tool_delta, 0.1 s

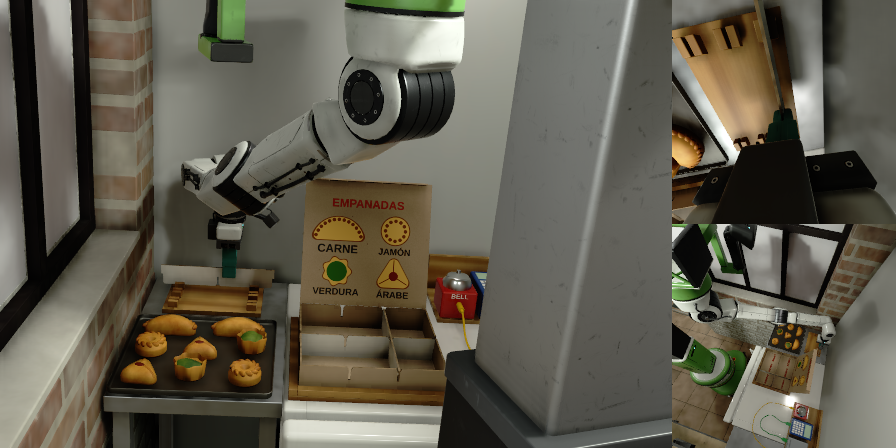R -184 642 1501, -1 100 7, -4 -7 100, 2. Base. Camera 696, 2 33 94, 100 -7 0

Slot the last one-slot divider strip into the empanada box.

R500500466500500500502 B500500500
